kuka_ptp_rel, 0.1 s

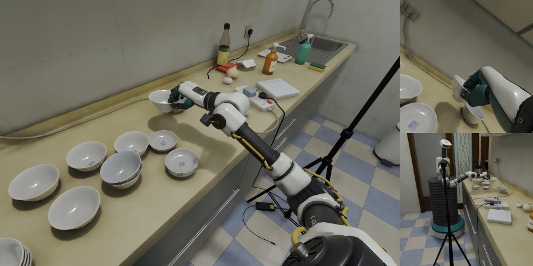R joints 18 51 111 60 -34 -1, 600 -349 1012, 65 26 -71, 68 21 70, 0, tips 16 41 124, 21 55 126, 4 51 125, -13 53 122, -28 49 110. Torso joints 277. Base. Head -38 37. Camera 104 -55 1384, 57 -49 -66, -61 -79 6

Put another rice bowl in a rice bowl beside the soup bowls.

PTP_REL {A1 -0.07, A2 0.11, A3 -0.01, A4 0.09, A5 0.11, A6 0.01}
SET_base({forward -0.3, left 20.0, turn_left -1.73})
